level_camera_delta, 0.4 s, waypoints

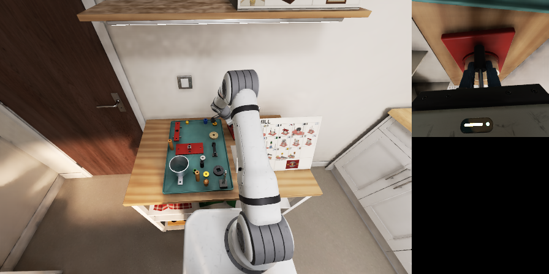R 190 706 699, 54 83 14, -24 -1 97, 20. Base. Head -2 50. Camera 1637, 0 76 65, 100 0 0

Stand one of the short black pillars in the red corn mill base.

R500506500500501500514 B500500500
